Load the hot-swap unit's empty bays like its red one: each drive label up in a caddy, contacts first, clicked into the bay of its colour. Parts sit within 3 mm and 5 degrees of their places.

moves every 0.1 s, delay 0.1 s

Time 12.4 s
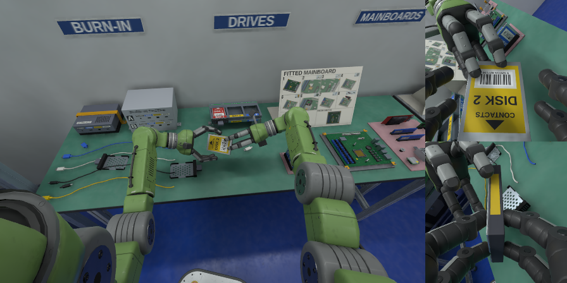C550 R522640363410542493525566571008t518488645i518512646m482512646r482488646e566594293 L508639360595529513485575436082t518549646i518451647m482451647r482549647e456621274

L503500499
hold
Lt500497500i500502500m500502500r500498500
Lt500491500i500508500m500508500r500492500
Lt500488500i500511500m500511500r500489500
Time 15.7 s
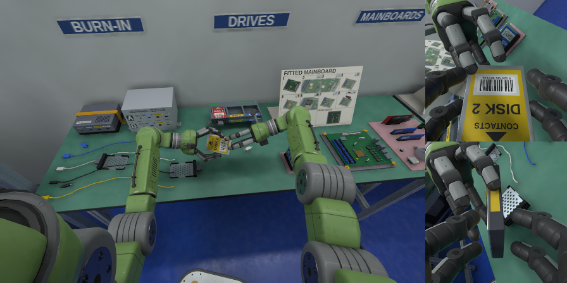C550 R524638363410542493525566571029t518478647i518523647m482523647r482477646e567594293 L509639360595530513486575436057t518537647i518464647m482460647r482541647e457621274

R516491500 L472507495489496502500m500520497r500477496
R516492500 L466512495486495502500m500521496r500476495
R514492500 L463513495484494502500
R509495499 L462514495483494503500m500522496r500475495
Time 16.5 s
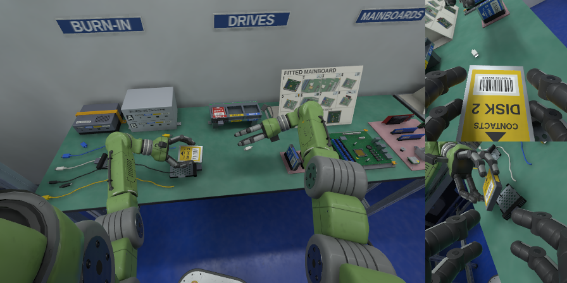C550 R532634364410542493525566571029t518478647i518523647m482523647r482477646e571591295 L480650357590541514495541409058t518537647i518463647m482460647r482540647e449618275

L475509496489496503500m500525495r500472494
L475509496489496503500r500472493
L472509496488495503500m500526495r500471493
L468512496486494503500m500527494
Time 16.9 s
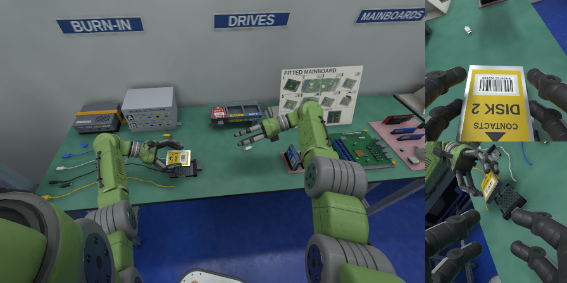C550 R532634364410542493525566571029t518478647i518523647m482523647r482477646e571591295 L468655355588547512500524403058t518537647i518463647m482460647r482540647e445616277

L465513495484494503500r500470493
L468512495486495503500m500528494
L475508496489496502500r500469493
L487504497494497502500m500529493r500469492
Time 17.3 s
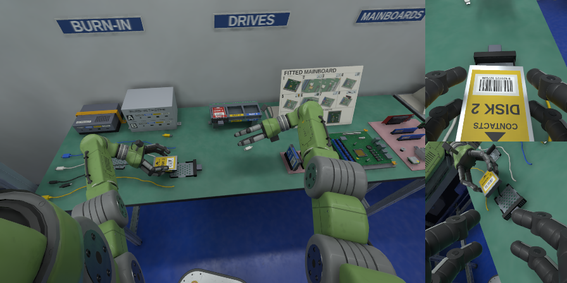C550 R532634364410542493525566571029t518478647i518523647m482523647r482477646e572591294 L454661354585552508508503400058t518537647i518463647m482460647r482540647e439612282

L496500498498499501500m500530493r500468492
hold
Lm500531493r500467492
Lm500531492r500467491
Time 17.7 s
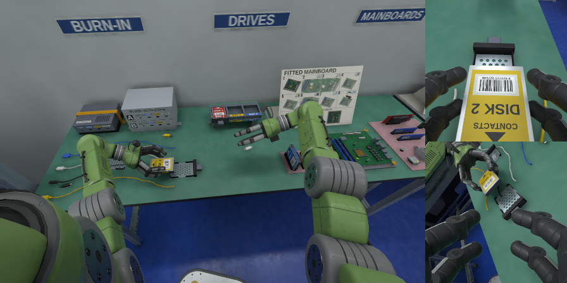C550 R532634364410542493525566571029t518478647i518523647m482523647r482477646e571591295 L451661353585552508509499400058t518537647i518463647m482460647r482540647e437611284

Lm500532492r500466491
R501499497
Lm500533492r500465491
Lm500534491r500465490
Lr500464490
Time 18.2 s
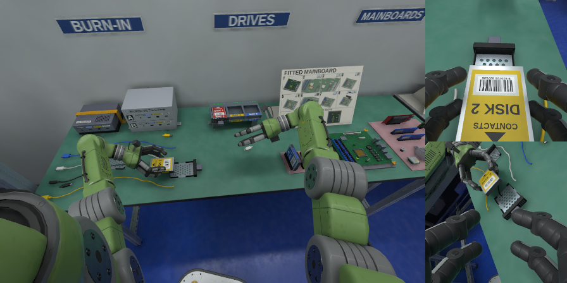C550 R532634364410542493525566571029t518478647i518523647m482523647r482477646e572591294 L451661354585553508509500400058t518537647i518463647m482460647r482540647e437611283

Lm500535491
Lr500463490
L508500500m500536490
L521503502r500462489
L533507504501500499500m500537490
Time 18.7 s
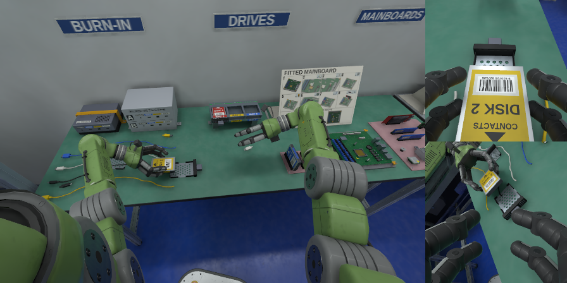C550 R532634364410542493525566571029t518478647i518523647m482523647r482477646e572591294 L454662354585553508509500400058t518537647i518463647m482460647r482540647e437612283

L541509504501499498500r500461489
L536512503501499498500m500538489
L522516502r500460488
L509514501m500539489
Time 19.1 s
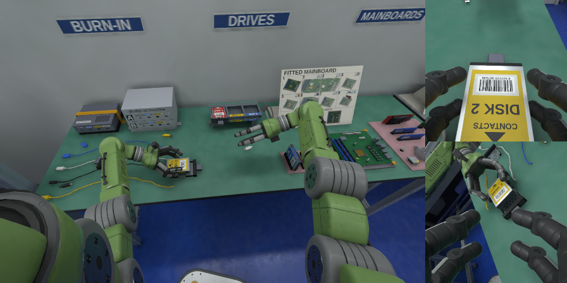C550 R532634364410542493525566571029t518478647i518523647m482523647r482477646e571591294 L468667356586551509510500400058t518537647i518463647m482460647r482539647e443616281

Lm500539488
L500500498m500540488r500459488
L500499498
hold
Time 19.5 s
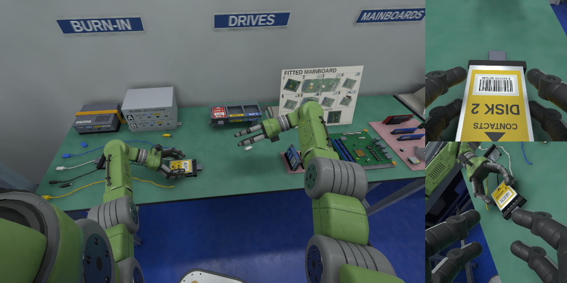C550 R532634364410542493525566571029t518478647i518523647m482523647r482477646e572591294 L470670356586550509510500400058t518537647i518463647m482460647r482539647e444618281

Lm500541488
hold
L501500499500500499500
L501502499
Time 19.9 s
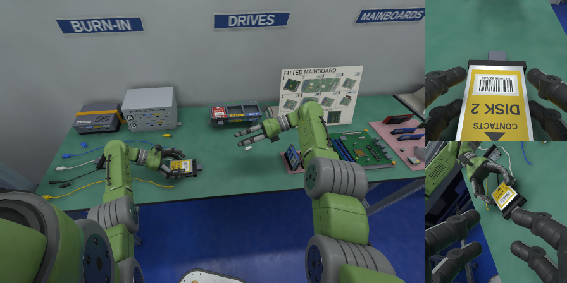C550 R532634364410542493525566571029t518478647i518523647m482523647r482477646e571591294 L470670356586550509510500401058t518537647i518463647m482460647r482539647e444618282

L501503498
L501504498
L500504498
L500504499
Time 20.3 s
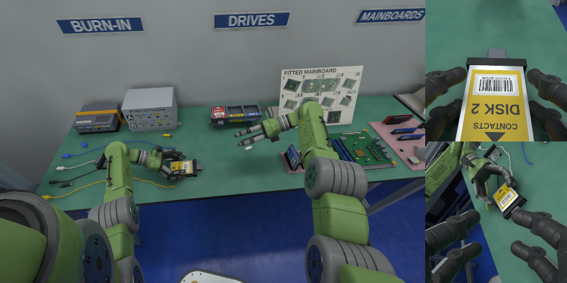C550 R532634364410542493525566571029t518478647i518523647m482523647r482477646e571591294 L470672356586550509510500401058t518537647i518463647m482460647r482539647e444619282

L500503499
hold
hold
hold
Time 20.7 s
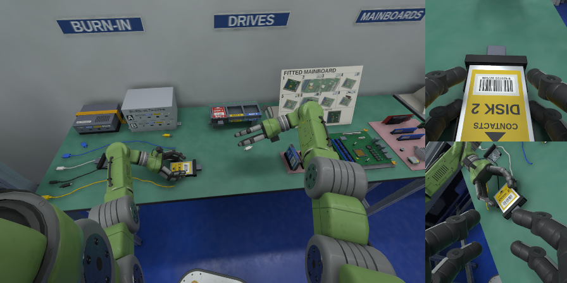C550 R532634364410542493525566571029t518478647i518523647m482523647r482477646e571591294 L470673356586550509510500400058t518537647i518463647m482460647r482540647e444619282

hold
Lt500502500i500497500m500538489r500461489
Lt500508500i500492500m500533491r500467491
Lt500513500i500487500m500527494r500473494
Lt500513500i500487500m500524496r500476496
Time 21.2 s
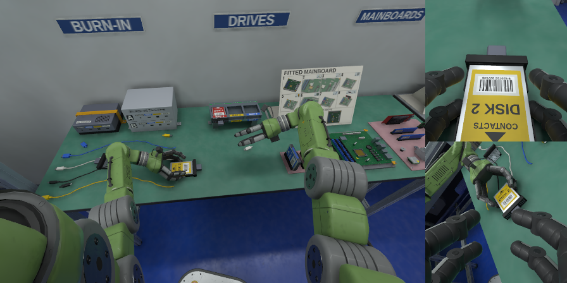C550 R532634364410542493525566571029t518478647i518523647m482523647r482477646e571591294 L470673356586550509510500401066t518541647i518459647m482460647r482540647e444619282

Lm500522497r500478497
Lm500519497r500480497
Lm500517498r500482498
Lm500515498r500485498
Lm500513499r500487499
Lm500510499r500489499
Lm500508499r500491499
Lm500506500r500493500
Lm500504500r500495500
Lm500502500r500497500
Lm500500499r500499500
Lm500498500r500501500
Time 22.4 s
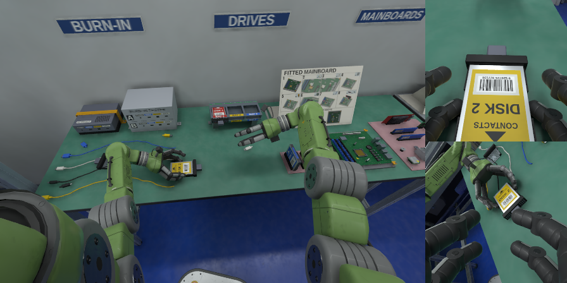C550 R532634364410542493525566571029t518478647i518523647m482523647r482477646e571591294 L470673356586550509510500401088t518552647i518448647m482458647r482542647e444619282

Lm500496500r500503500
Lm500495500r500505500
Lm500493500r500507500
Lm500493500r500507500
Lr500506500
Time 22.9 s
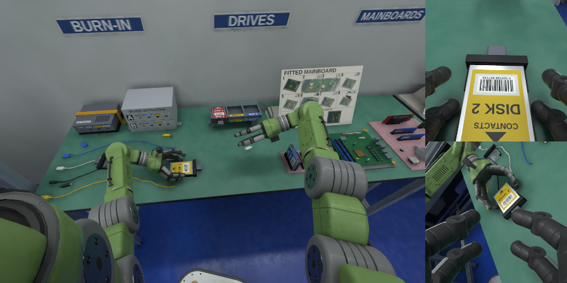C550 R532634364410542493525566571029t518478647i518523647m482523647r482477646e571591294 L470673356586550509510500401088t518552647i518448647m482452647r482547647e444619282

hold
hold
L504498499499501505500
L507497500499501511500
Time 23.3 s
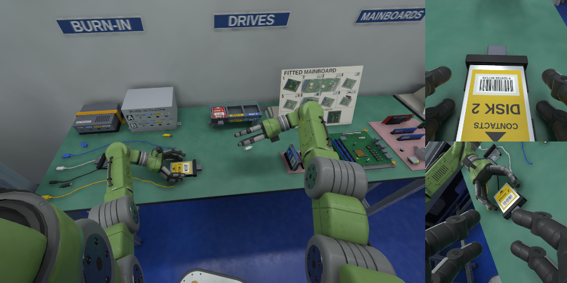C550 R532634364410542493525566571029t518478647i518523647m482523647r482477646e571591294 L470674356586550509510500400088t518552647i518448647m482449647r482551647e444619282

L510497500499500515500
L512497499498500517500
L512497499498500519500
L512497500498500519500
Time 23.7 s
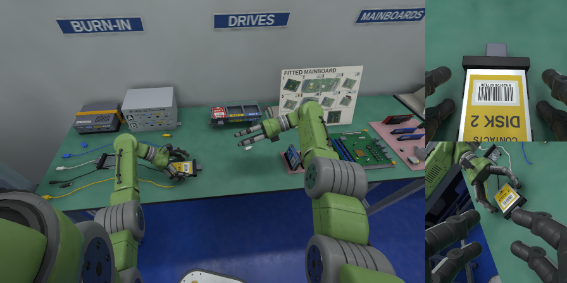C550 R532634364410542493525566571029t518478647i518523647m482523647r482477646e571591294 L474673357572569507509500400088t518552647i518448647m482449647r482552647e449618279

L512498501498500518500
L512499501499500518500
L512500500499500519500
L511500499498500519500
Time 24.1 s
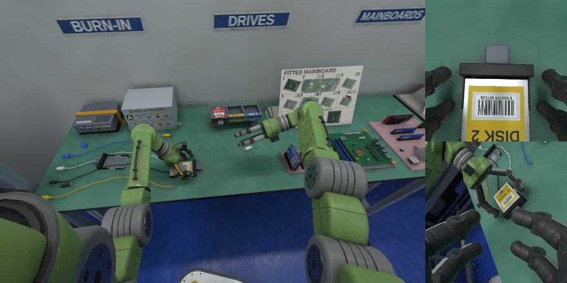C550 R532634364410542493525566571029t518478647i518523647m482523647r482477646e571591294 L478673357550586505510500400088t518552647i518448647m482449647r482552647e455617277

L511501500498500519500
L512502500498500518500
L512503500498500518500
L511503500499500518500
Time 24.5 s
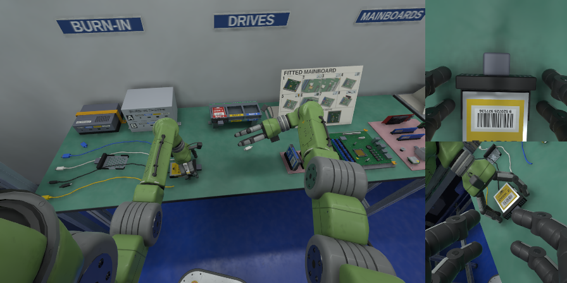C550 R532634364410542493525566571029t518478647i518523647m482523647r482477646e571591294 L482675358525597502510499400088t518552647i518448647m482449647r482552647e460615279

L510503500499500517500
L509503499499500515500
L506501499499500510500
hold
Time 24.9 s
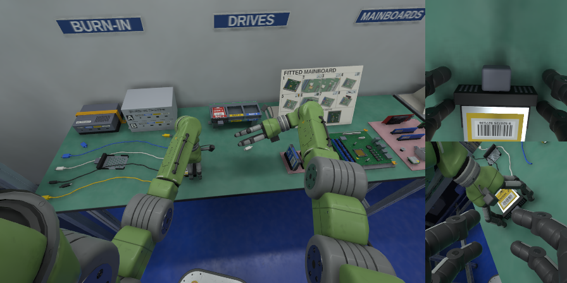C550 R532634364410542493525566571029t518478647i518523647m482523647r482477646e571591294 L486677358501600500510500400088t518552647i518448647m482449647r482552647e466613282

hold
Lt500496500i500501500m500500499
Lt500490500i500506500m500506500r500494500
Lt500487500i500511500m500511500r500490500
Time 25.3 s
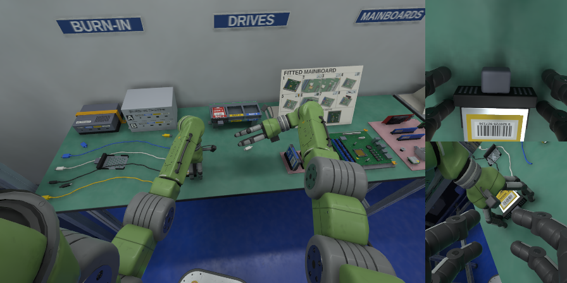C550 R532634364410542493525566571029t518478647i518523647m482523647r482477646e571591294 L486676358500600500510500400086t518550647i518449647m482449647r482552647e468613283

Li500511500m500512500r500490499
Li500511500m500512500r500489500
Lt500498500i500512500m500499500r500501500
Lt500494500i500512500
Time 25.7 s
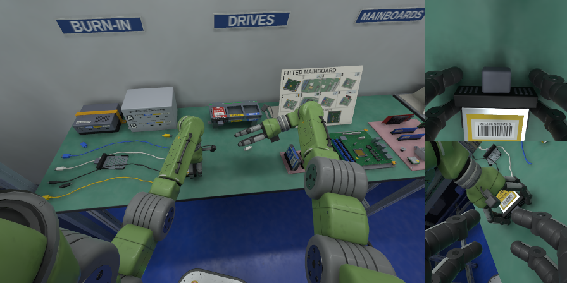C550 R532634364410542493525566571029t518478647i518523647m482523647r482477646e571591294 L486676358500600500510500400062t518539647i518461647m482456647r482544647e467613283

Lt500489500i500512500
Lt500488500i500513500
Lt500488500i500513500
Lt500487500i500506500
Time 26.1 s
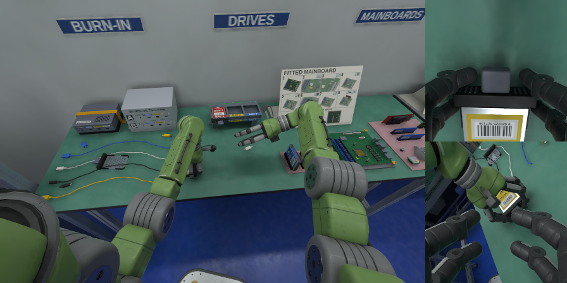C550 R532634364410542493525566571029t518478647i518523647m482523647r482477646e571591294 L486676358500600500510500400036t518528647i518476647m482454647r482545647e467613283

Lt500494500i500506500
Lt500494500i500501500
Lt500491496i500517494m500515499r500485499
Lt500479490i500533483m500534493r500466493
Lt500470483i500545471m500549484r500452484
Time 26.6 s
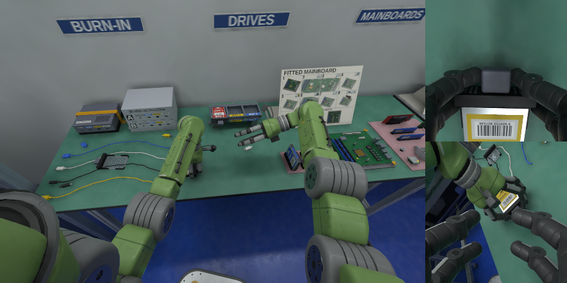C550 R532634364410542493525566571029t518478647i518523647m482523647r482477646e571591294 L486676358500600500510500400024t518519647i518479648m482455647r482544647e467613283

Li500544472m500548485r500453485
Li500543473r500454485
hold
Lm500547486
hold
L500498499
L500490499
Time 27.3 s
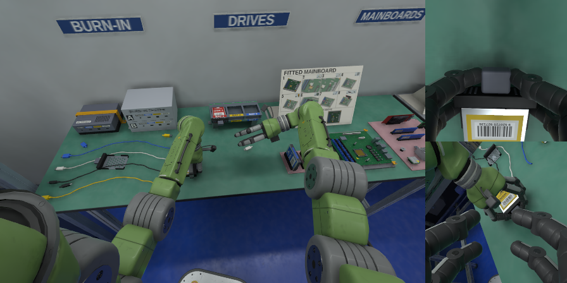C550 R532634364410542493525566571029t518478647i518523647m482523647r482477646e571591294 L486677358500600500510500400021t518518646i518481646m482457646r482542646e467613283

L500478499
L500464499
L500455499e501483505
L500457499
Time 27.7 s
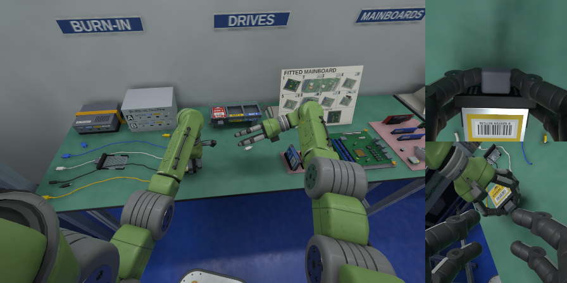C550 R532634364410542493525566571029t518478647i518523647m482523647r482477646e571591294 L486666358500600500510500400021t518518646i518481646m482457646r482542647e467610282

L500465499
L499479499
hold
L500498499
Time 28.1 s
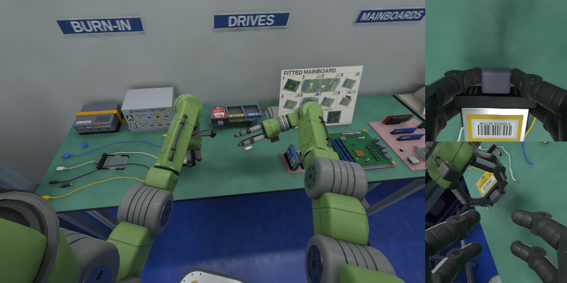C550 R532635364410542493525566571029t518478647i518523647m482523647r482477646e571591294 L486654358500600500510500400021t518518646i518481646m482457646r482542647e468604283

hold
hold
B502496493
L499498499500500501500 B507486478
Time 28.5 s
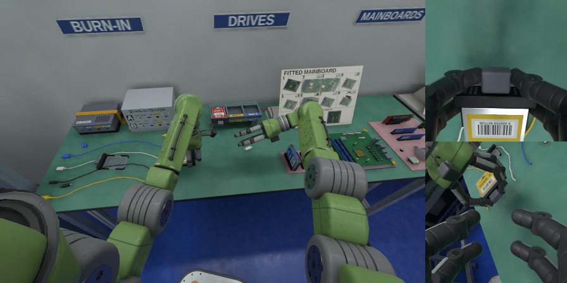C550 R532635364410542493525566571029t518478647i518523647m482523647r482477646e571591294 L486654358500600500510500400021t518518646i518481646m482457646r482542647e468604283

L502498499 B512475461
B517466447
B519460438
B520457435
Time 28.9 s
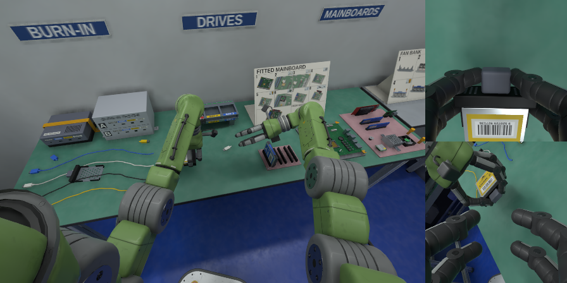C550 R534634364410542493525566571029t518478647i518523647m482523647r482477646e569591296 L488654358500600499510499400021t518518646i518481646m482457646r482542647e466603282

B519459438
B516465446
B512475459
B507486476
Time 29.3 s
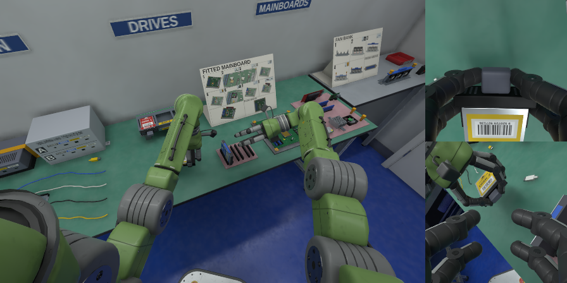C550 R531635363409541493525566571029t518478647i518523647m482523647r482477646e566591293 L485654357499600499510500400021t518518646i518481646m482457646r482542647e463603281

hold
R494499499500500499500
R496499499
hold
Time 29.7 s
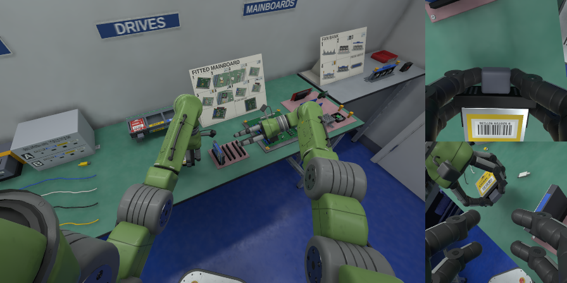C550 R531634364410542493525566571029t518478647i518523647m482523647r482477646e571592294 L486654358500600500510500400021t518518646i518481646m482457646r482542647e468603283

hold
hold
hold
hold
